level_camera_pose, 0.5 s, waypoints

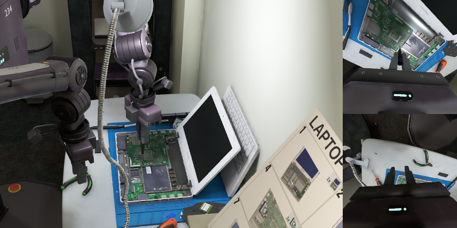R -195 766 788, 0 100 0, -47 0 88, 26. L -50 800 979, 1 100 -1, 62 -1 -79, 11. Base. Camera 916, 2 59 81, 100 -4 0
R451692447500600500453500588026 L487700495501600499562499421011 B500500500

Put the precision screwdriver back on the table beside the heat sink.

L487701495500600499562499421000
